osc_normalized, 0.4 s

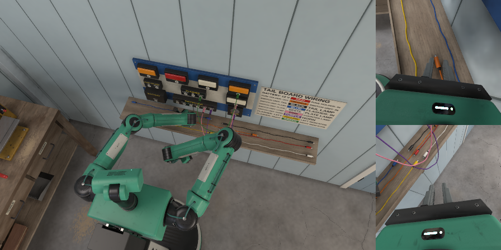R 476 -161 107, 47 -53 -71, -75 -66 0, 20. L 723 51 16, 30 65 -70, 91 -41 0, 24. Base. Camera -94 -419 1713, 41 19 -89, 28 -96 -8

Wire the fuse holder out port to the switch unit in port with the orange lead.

[0.000, 0.000, 0.000, 0.000, 0.000, 0.000, 0.64, 0.002, -0.002, 0.001, 0.003, 0.002, 0.001, 1.00, 0.000, 0.000, 0.000]
